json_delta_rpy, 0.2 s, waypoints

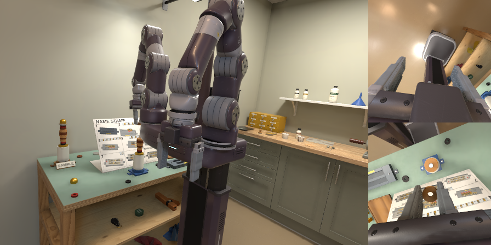R 9 -384 1136, 3 21 -98, 99 -16 0, 30. L 274 232 1147, -1 0 -100, 20 -98 0, 94. Base. Camera 627 600 1363, -69 -70 -18, -72 68 10

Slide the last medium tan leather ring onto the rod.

{"right": {"position": {"x": 7.6, "y": 30.1, "z": -4.2}, "rotation": {"roll": 4.6, "pitch": -0.6, "yaw": -5.9}, "grip": 0.21}, "left": {"position": {"x": 0.8, "y": -0.3, "z": -0.1}, "rotation": {"roll": 0.0, "pitch": 0.4, "yaw": -0.3}}, "base": {"forward": -1.0, "left": 0.0, "turn_left": 0.0}}
